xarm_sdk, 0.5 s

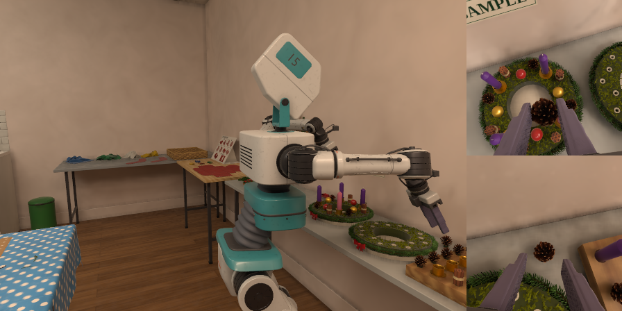R 669 -145 86, 49 -10 -87, -20 -98 0, 52. L 448 216 251, 50 1 -87, 1 -100 0, 37. Base. Camera -338 -1042 535, 21 97 -14, 98 -21 -2
right.set_servo_cartesian([668.6, -145.1, 85.9, 179.9, -29.9, -11.5])
right.set_gripper_position(344)
left.set_servo_cartesian([448.1, 216.3, 250.7, -179.8, -30.0, 0.5])
left.set_gripper_position(243)
base.move(0.0, 0.0, 0.0)

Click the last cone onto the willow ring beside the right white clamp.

right.set_servo_cartesian([700.0, -150.7, 38.7, 179.9, -29.9, -11.5])
left.set_servo_cartesian([448.1, 216.2, 250.6, -179.8, -30.0, 0.5])
left.set_gripper_position(177)
